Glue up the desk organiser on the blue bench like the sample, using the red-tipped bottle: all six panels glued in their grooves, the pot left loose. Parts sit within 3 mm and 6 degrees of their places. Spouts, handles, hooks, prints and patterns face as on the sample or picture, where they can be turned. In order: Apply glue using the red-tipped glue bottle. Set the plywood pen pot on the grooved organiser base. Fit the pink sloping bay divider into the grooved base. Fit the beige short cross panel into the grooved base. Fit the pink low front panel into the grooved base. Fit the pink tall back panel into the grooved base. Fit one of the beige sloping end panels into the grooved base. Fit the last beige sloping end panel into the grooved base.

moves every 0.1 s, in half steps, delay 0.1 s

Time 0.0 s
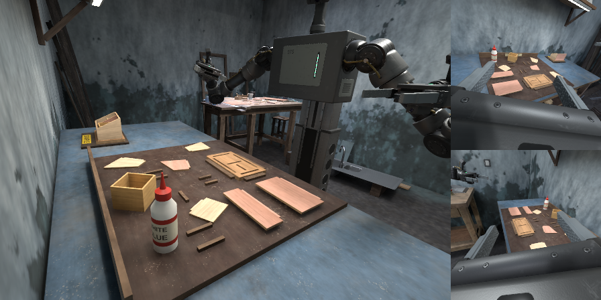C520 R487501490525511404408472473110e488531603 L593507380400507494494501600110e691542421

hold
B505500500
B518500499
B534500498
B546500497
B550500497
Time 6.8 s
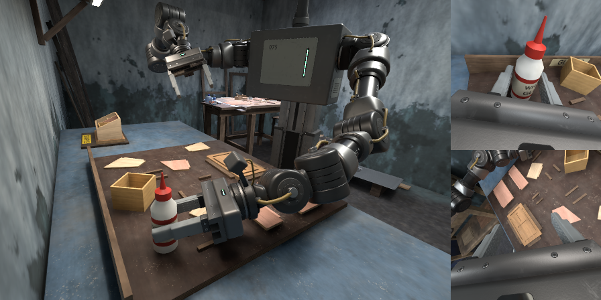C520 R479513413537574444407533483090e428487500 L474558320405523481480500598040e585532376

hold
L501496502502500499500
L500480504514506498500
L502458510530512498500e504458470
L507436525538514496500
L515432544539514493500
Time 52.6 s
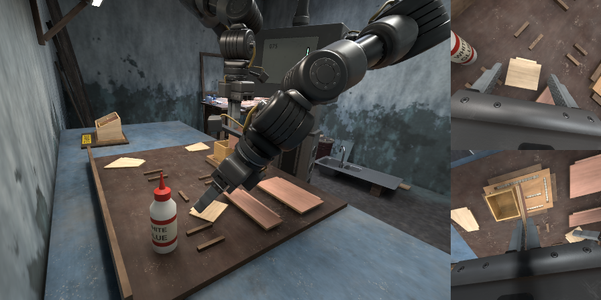C520 R507538403500600501555500417005e476442450 L495561346449582526545500589086e582476359

R496552506
R493538510
R495522509
R496510506
hold
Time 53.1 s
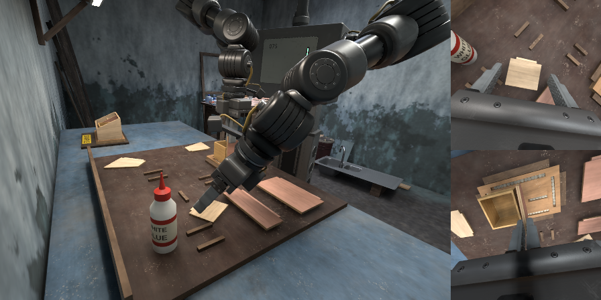C520 R506548404500600501556501417005e474450448 L495561346449582526545500589086e582476359

hold
hold
R497500503498500501500
R495502504
R495504504
hold
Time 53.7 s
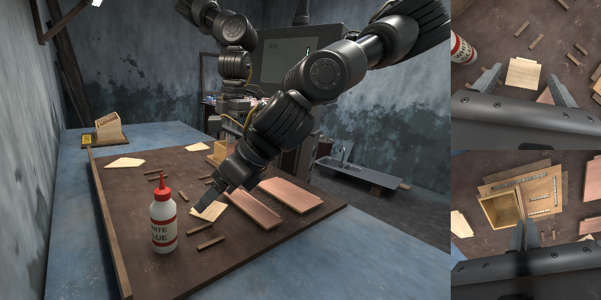C520 R506549405500600500556500417005e473450448 L495561346449582526545500589086e582476359

R500506500
R500510500
R501512502
R501510502
R500506500
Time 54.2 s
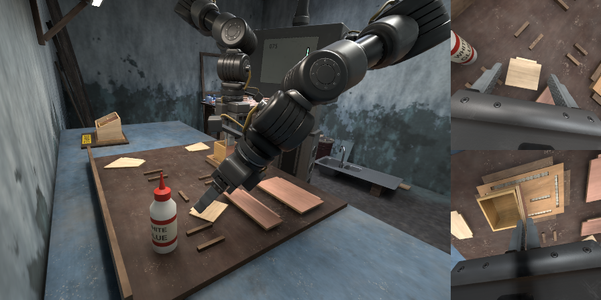C520 R506551405500600500556500417005e473451448 L495561346449582526545500589086e582476359

R500504500
hold
hold
L496508502
L491514504
L484524507
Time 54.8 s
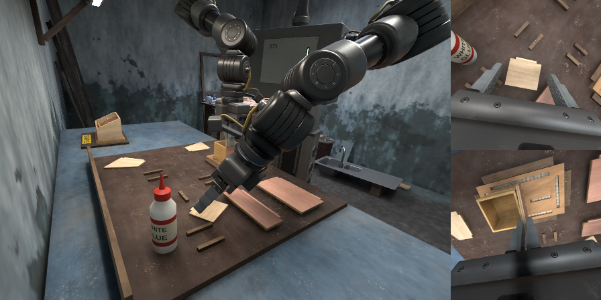C520 R506551405500600500556500417005e473452448 L495562347449582526545500589086e582476359

L482530508
R500502500 L483528510
L487520506
R500500500
L498504501
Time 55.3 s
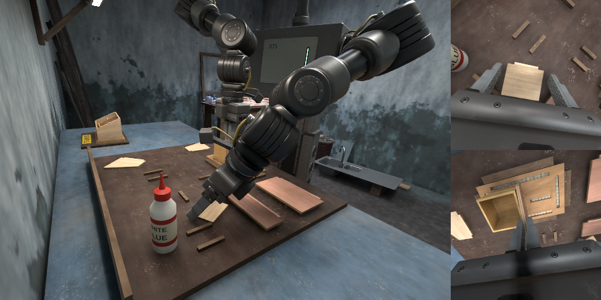C520 R506551405500600500556500417005e473452448 L491568349449582526545500589086e578482361

hold
R500500500500500500522 L500502500500500500460
L500502500500500500460
L500502500500500500460
L500502500499500498460
L499502498499500498460
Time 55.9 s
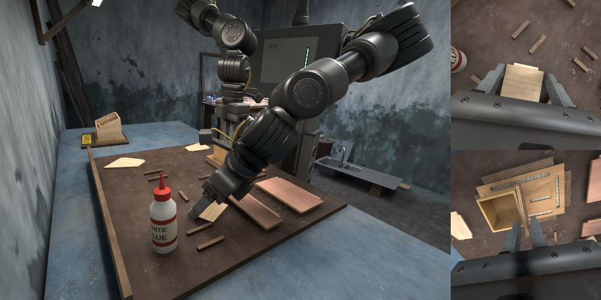C520 R506551405500600500556500417026e473452448 L491568349448582526545500589069e578482361

L498502501500500500490
L500500500500500500490
R499492498 L500490500500500500490
R500482500 L500478500
R501466502 L498458501502494499500
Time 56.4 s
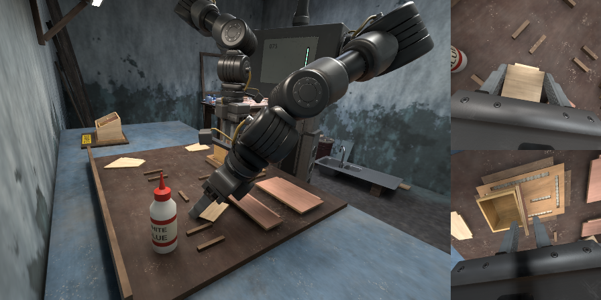C520 R506551405500600500556500417027e473451448 L491568349449582526545500589069e578481361

R501454502 L500446504505488496500
R500444500497500499500 L503438507507478492500
R500440500493502499500 L505438511510470489500
R501444497488508497500 L505442515511466486500
R502448495485512496500 L505446522511466486500
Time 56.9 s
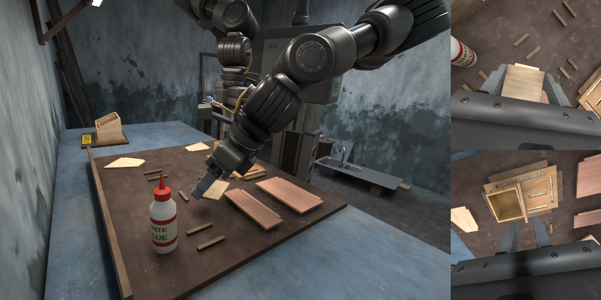C520 R506539405500600498556498417027e472443452 L491555350449583522531494595069e581472359

R502456495480514494500 L508452527511464486500
R501462493477516493500 L510458533512464488500
R503468492477516493500 L511464534512466488500
R501474493477516493495 L513468538514466487500
R503480492474516492500 L514470540513466485500
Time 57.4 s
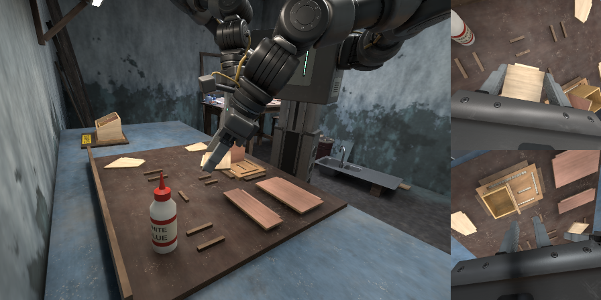C520 R506528403504598480544481412027e465438459 L493543357453587515499482598069e585463359

R503486492474518492500 L513476543511466486500
R500490491475518494500 L514478544511466486500e499476507
R500492491475516494500 L514482544512466488500e499476507
R503494492475516494500 L515486544512464488500e494482507
R503496492475516494500 L514486544511464486500e492488506
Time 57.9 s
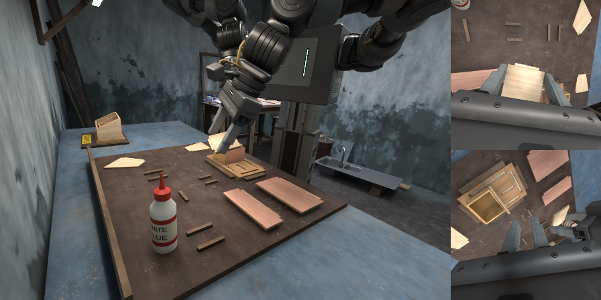C520 R506525401505591458529459414022e458439465 L497537367459591511467474591069e585457360

R501502493475516494500 L515490544511466486500e488490508
R499502492474516492500 L514492540511466486500
R501502493476516491500 L510494537512464488500
R501502493477518493500 L511494534512464488500
R499502494475518494500 L511496530514466487500
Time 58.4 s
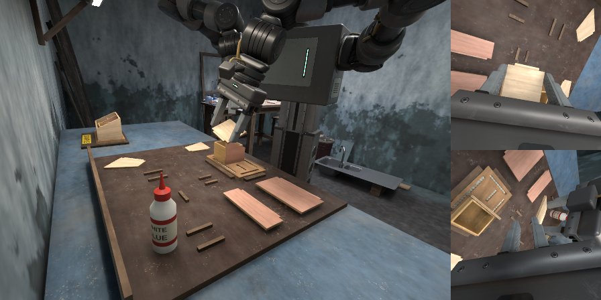C520 R507524399503580440515441421022e454443466 L500534377466594509440471575069e583454362

R499502494475516494500 L511496524511466486500
R499500494478514495500 L506498519511466486500
R498500496480514494500 L505496515510468489500
R499500498483512497500 L505498511509474491500
R501500497490508498500 L503498507506482493500
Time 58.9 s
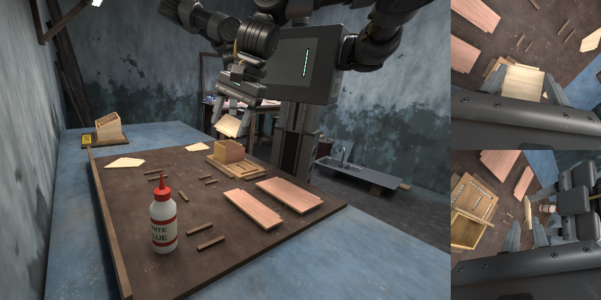C520 R506525397497565424499424435022e455448463 L502533384474596510416473547069e579454364

R501498497
R500498500497500499500
L500500500500500500500
hold
hold
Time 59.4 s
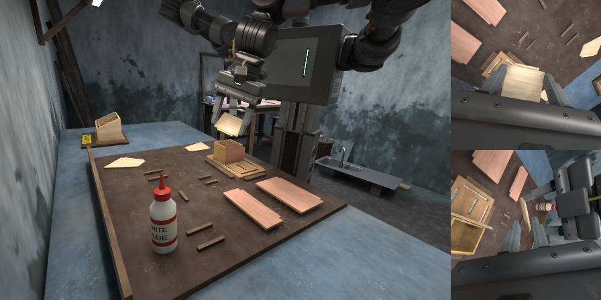C520 R506524397496561421496421439022e456448462 L503533385477597510412475539069e578454364

hold
hold
hold
hold
R499506494 L500500500
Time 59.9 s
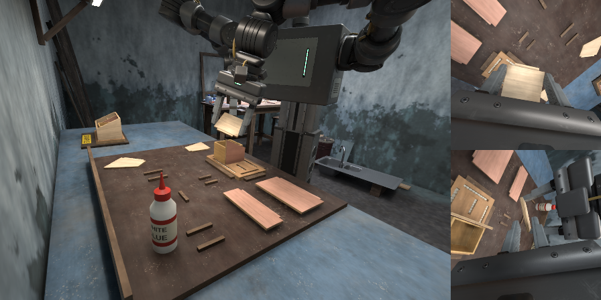C520 R506524397496561421496421439022e456448462 L503533385477597510412474539069e578454364

R500512485501502502500
R497520475
R497526469e501528488
R496524471
R498516481
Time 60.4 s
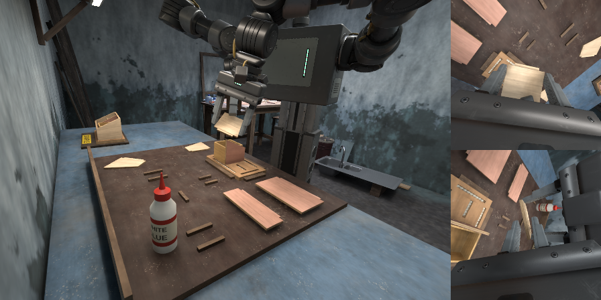C520 R506529391494561421496421439022e456453460 L503533385477597510412474539069e578454364

R499508492500500500500
R501502497
hold
R500498500500500500478
hold
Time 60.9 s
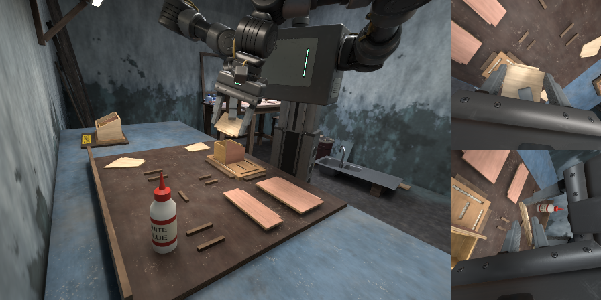C520 R506530390494561421496421439022e456455459 L503533385477597510412474539069e578454364

hold
R501500502
L500500500500500500517
hold
L500500500
hold
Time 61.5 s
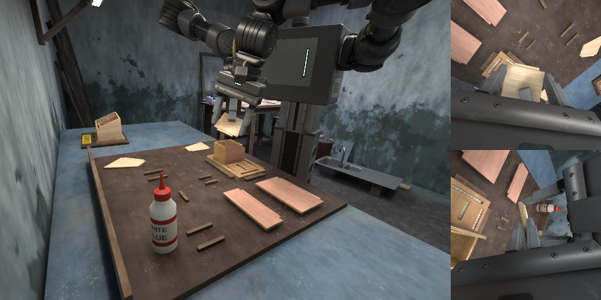C520 R506530390494561421496421439006e456455459 L503533385476597510412474539071e578454364

hold
hold
L502498499
L504486498
L507472497
R501504502503504497500 L511458495502498499500
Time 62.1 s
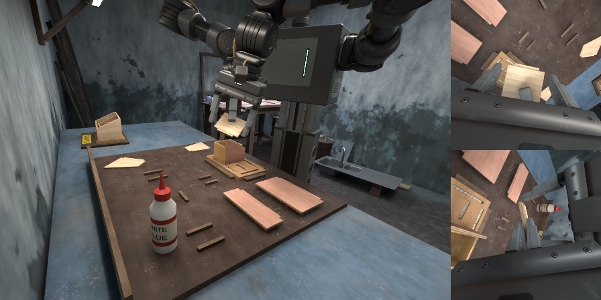C520 R506530390494561421496421439006e456455459 L503533384477597510412474539086e578454364

R503508501507508490500 L515452493504492498500
R503512503512514483500 L513466490507484497500
R504516505516518477500 L510490484513476494500
R508518507519520474500 L511512475516470493500
R510518508519520474500 L511520466518466492481
